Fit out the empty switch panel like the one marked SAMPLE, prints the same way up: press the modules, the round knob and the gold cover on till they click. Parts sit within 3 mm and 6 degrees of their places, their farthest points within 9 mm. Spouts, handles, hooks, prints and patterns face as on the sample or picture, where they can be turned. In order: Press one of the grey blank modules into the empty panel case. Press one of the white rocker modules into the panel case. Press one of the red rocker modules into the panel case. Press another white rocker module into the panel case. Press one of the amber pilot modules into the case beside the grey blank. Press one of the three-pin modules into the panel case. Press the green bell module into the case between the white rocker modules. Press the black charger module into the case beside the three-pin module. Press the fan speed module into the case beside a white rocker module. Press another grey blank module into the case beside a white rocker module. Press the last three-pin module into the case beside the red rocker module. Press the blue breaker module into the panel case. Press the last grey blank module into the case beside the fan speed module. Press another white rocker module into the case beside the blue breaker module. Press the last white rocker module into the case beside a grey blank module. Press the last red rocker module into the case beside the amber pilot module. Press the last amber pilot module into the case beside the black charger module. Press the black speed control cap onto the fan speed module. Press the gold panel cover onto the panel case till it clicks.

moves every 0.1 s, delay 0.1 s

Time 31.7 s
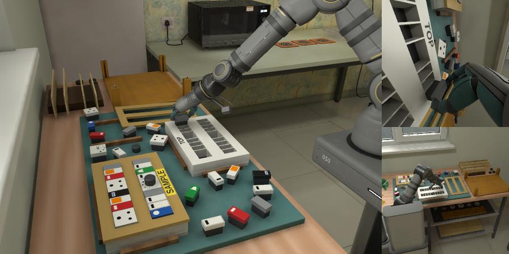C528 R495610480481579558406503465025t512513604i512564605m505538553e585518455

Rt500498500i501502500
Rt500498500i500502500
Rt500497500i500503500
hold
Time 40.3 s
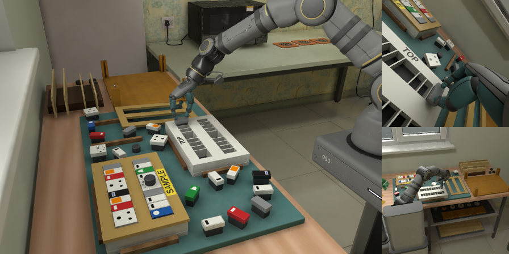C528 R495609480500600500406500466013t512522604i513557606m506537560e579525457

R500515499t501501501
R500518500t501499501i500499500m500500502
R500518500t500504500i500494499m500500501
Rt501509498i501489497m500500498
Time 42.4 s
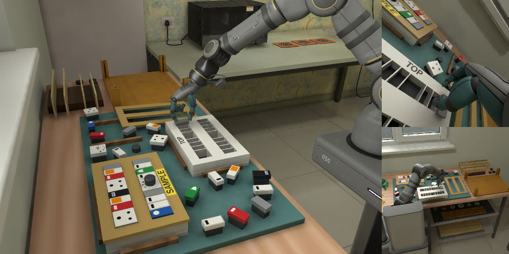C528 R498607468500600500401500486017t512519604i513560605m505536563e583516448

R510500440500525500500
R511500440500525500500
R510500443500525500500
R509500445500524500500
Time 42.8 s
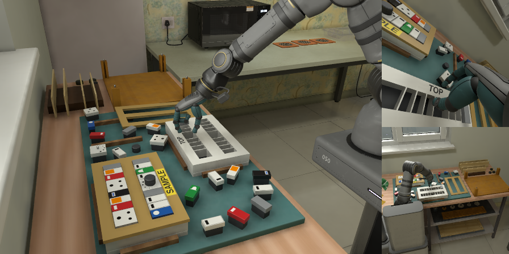C528 R501607449501600500401501513017t512519604i513560605m505536563e586510431

R508500445500523500500e508503422
R508500444500523500500e512512417
R509499443501524500500
R509498441501525501500
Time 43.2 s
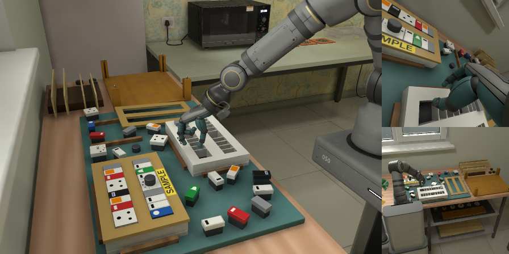C528 R505608432502600499408502538017t512519604i513560605m505536563e589513406

R508496439501525501500
R508496438501525502500
R509497439500526501500
R510499439500526501500
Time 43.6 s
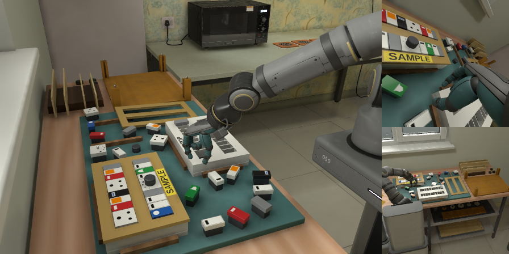C528 R508607410500600500424500565017t512519604i513560605m505536563e599526381

R510500440500526501500
R510501440500526500500
R510501441500525500500
R510502441500525500500
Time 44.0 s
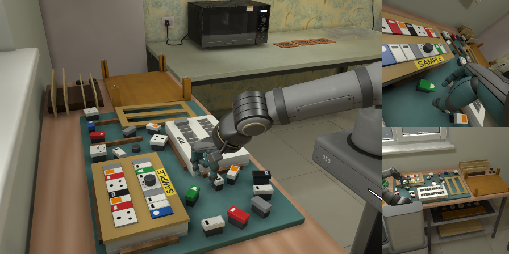C528 R511607393500600500442500582017t512519604i513560605m505536563e605540370

R509503447500523500500
R508506454500521500500
R506507467500516499500
R503508480500511499500
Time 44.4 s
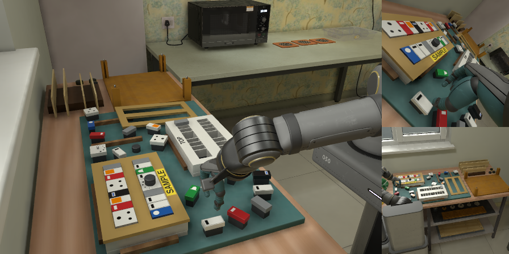C528 R514608377500600501463499593017t512519604i513560605m505536563e603548368

hold
R500503498
R500501500
hold
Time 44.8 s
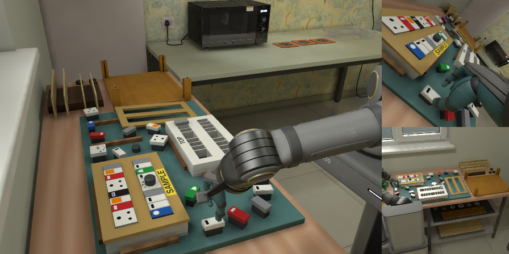C528 R515610375500600501468499595017t512519604i513560605m505536563e601550368

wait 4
R499499501
hold
R499499502
hold
hold
hold
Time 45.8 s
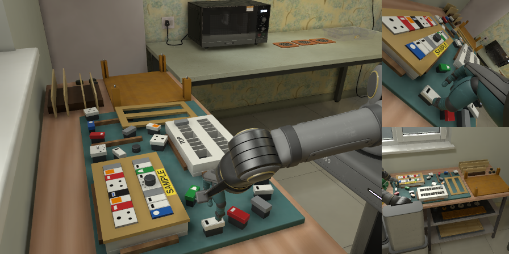C528 R515610375500600501468500595017t512519604i513560605m505536563e601550368

hold
R499501500499501501500
R499503500
R499508500
R500511501
R500514501
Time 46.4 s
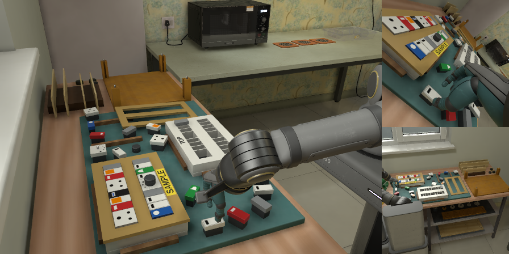C528 R514612375500600500469500595017t512519604i513560605m505536563e601550368

R499515501
R499513500
R499511500
hold
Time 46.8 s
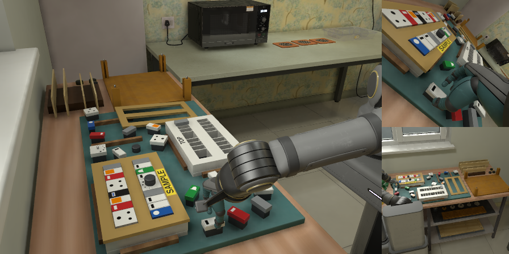C528 R514616375499600500469500595017t512519604i513560605m505536563e600552368

hold
hold
hold
Rt500504500i500497500
Rt500506500i500495500
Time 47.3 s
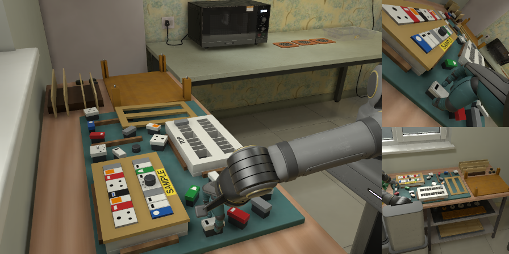C528 R514617375499600500469500595017t513519604i513560605m505536563e600553367

Ri500495500
Rt500505500i500494500
R500500501t500504500i500494500
Rt500501499i500497499
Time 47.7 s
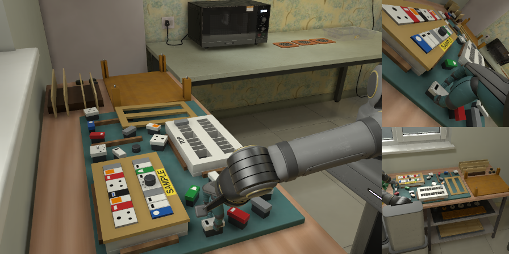C528 R514617375499600500469500595009t513524605i513555606m505536563e600553367

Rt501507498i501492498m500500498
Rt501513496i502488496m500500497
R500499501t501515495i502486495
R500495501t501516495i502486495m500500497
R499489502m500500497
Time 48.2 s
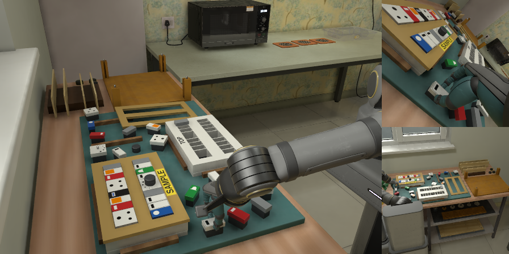C528 R514617375499600500469500595007t512525604i513553605m505537560e600553367

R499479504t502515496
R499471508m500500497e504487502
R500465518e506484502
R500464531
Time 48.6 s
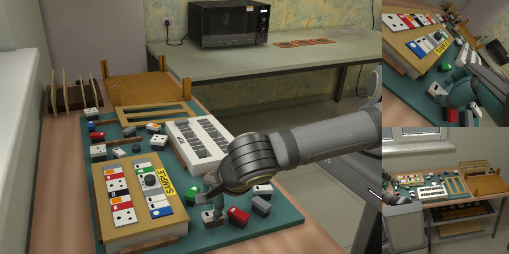C528 R514609377499600500469500595000t513532603i514546603m505537556e601549368

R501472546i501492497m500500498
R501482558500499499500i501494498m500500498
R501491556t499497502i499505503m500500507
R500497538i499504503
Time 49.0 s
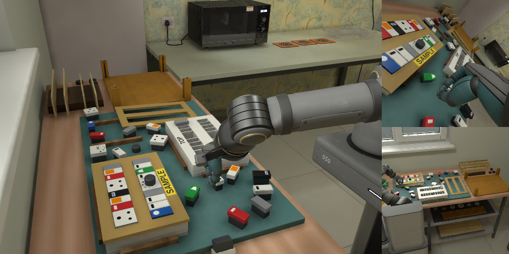C528 R514602392500600499468501595000t514534602i514544603m505536555e603542370

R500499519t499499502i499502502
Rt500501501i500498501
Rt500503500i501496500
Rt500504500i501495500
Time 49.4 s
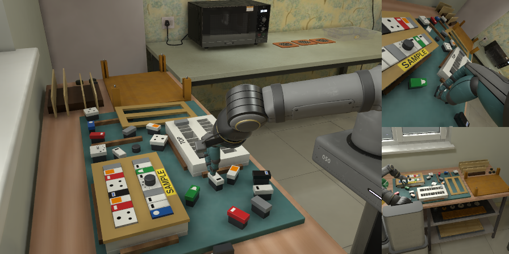C528 R514601397500600500468500595000t513534604i514546606m505537562e603541370

Rt499502500i500497500
R500500499499498501500t500493501i499506501
R500500497499496502500t500482501i499519501
R501501493498491504500t500477500i499519500
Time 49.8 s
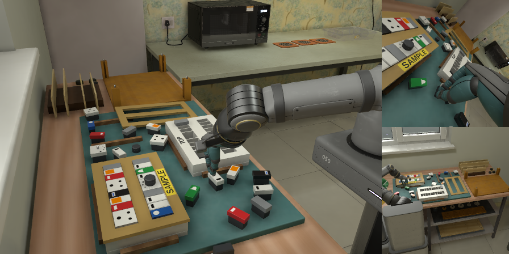C528 R514602397499600499466501594002t513529605i513549607m505537562e603541370

R502501489498488506500t500481499i499518499
R503502485496483508500i500512497
R503502482495480509500
R503502481494478509500
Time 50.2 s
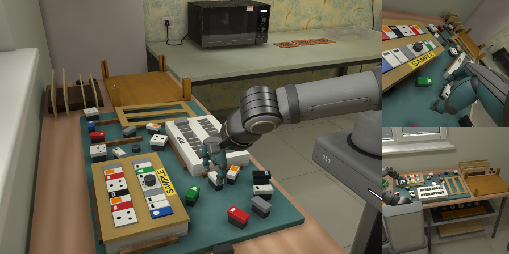C528 R515602392492600495451501587029t513511604i513567605m505537562e610537370

R503502480494477509500
R503502480493477509500
R503503480492477509500
R503503481491477509500
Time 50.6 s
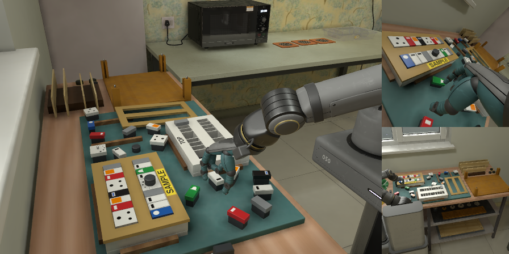C528 R516603385485598485431501572031t513510604i513569605m505537562e616530373

R503503481491477508500
R503503481491477507500
R502504481490477506500
R502505481489477506500
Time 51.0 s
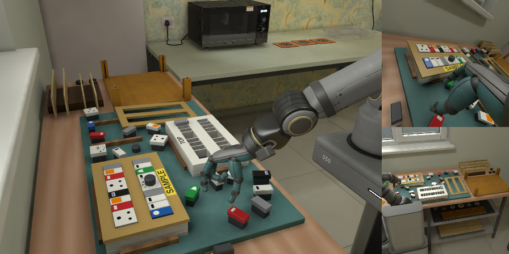C528 R517604379483594471415501552031t513510604i513569605m505537562e614518383

R501505482489477505500
R500503482489478505500
R499500482489478505500e459484561
R499500481489478505500e463494553
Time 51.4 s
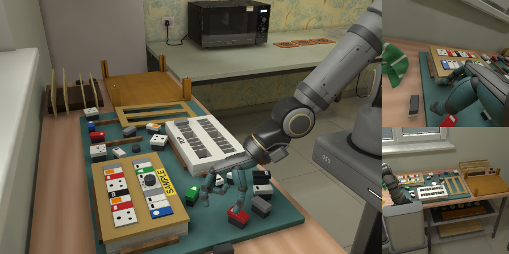C528 R518607373487589457405501530031t513510604i513569605m505537562e600508404

R500504481488477503500e464502546
R501509482487477502500
R500512484487476500500
R500516487487477499500
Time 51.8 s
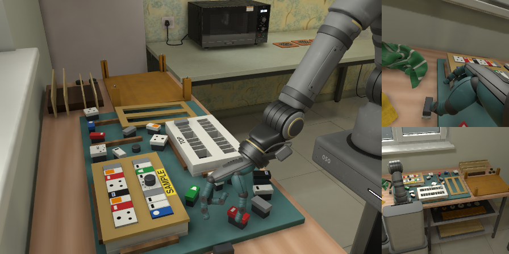C528 R518608366496583444400499505031t513510604i513569605m505537562e589510417

R499518490487477498500
R499519495488479498500
R498518498490482498500
R499515501492487498500
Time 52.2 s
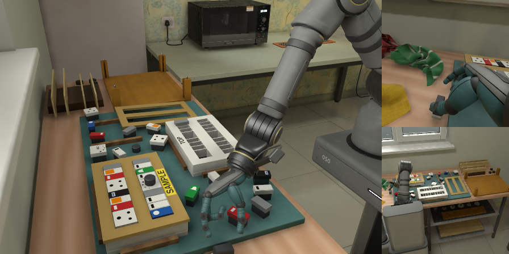C528 R519613363512575435402499481031t513510604i513569605m505537562e577518429

R499511502495491498500
hold
hold
hold
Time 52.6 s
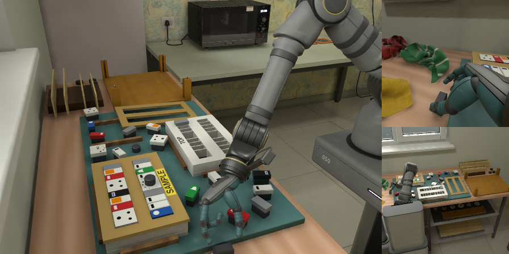C528 R519615363519572433404500473031t513510604i513569605m505537562e573522433

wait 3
R500500500
R500501499
hold
hold
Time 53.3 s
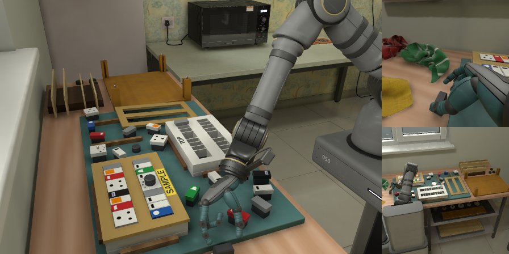C528 R519616363519572433404500473031t513510604i513569605m505537562e572522433

hold
R500501500499498500500
R500503500499497500500
R500508501
R500512501
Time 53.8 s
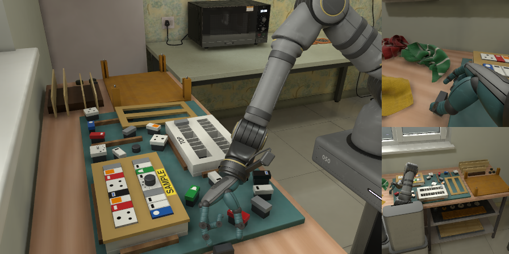C528 R519617363520572433404500471031t513510604i513569605m505537562e571524434

R500515500
R500516500
R499514500
R499512501
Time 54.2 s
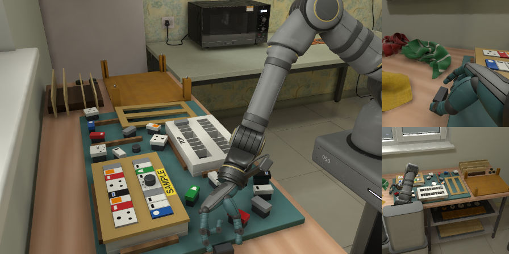C528 R519621363521571433404500471031t513510604i513569605m505537562e569527434

hold
hold
hold
hold
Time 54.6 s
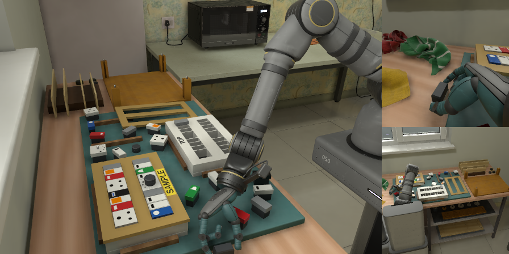C528 R519624363520572433404500471031t513510604i513569605m505537562e568528433

Rt500506500i500495500
hold
Ri500495500
Rt500504500i500495500
Rt500504500i500496500
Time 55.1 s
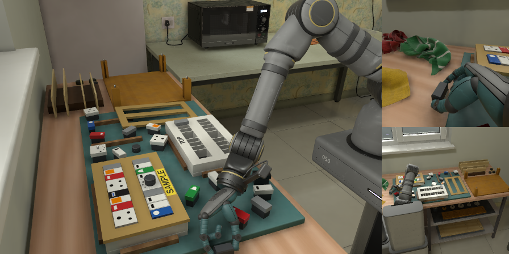C528 R519624363520572433404500471022t513515604i513563605m505537562e568528433

Ri500496500
hold
R500500500t501508499i501492499m500500498
Rt501514497i501486497m500500497
hold
R500497500t501516496i502485496m500500497
R500492500t501515497
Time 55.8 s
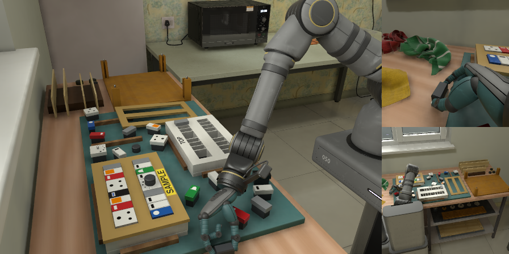C528 R519624363520572433404500471019t513517604i512561605m505537559e568528433

R500483500502500501500m500500497
R500473501504500502500
R500464505508500503500
R500459511514500504500m500500498
